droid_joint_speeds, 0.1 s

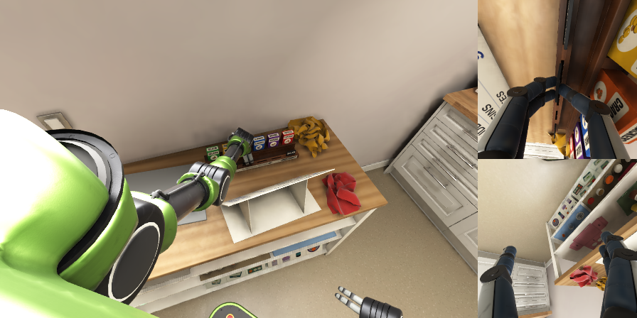R joints -3 -26 119 -32 -80 -77, 367 -240 122, 32 17 -93, -1 98 18, 126, tips 0 -75 146, 12 74 147, -12 74 147. L joints 14 38 33 -19 -35 -130, 712 371 75, 13 -19 -97, 68 73 -5, 0, tips 0 9 145, 12 -7 146, -12 -7 146. Torso joints 837. Base. Head 32 52. Camera 97 40 975, 52 33 -79, 53 -85 0

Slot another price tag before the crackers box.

[0.00, -0.01, 0.01, 0.00, 0.00, 0.00, 0.00, 0.000, 0.000, 0.000, 0.000, 0.000, 0.000, 0.000, 0.000, 0.000, 0.00, 0.04, -0.13, -0.04, 0.08, 0.05, 1.00, 0.000, 0.000, 0.000, 0.000, 0.000, 0.000, 0.000, 0.000, 0.000, 0.000, 0.000, 0.000, 0.00, 0.00, 0.00]
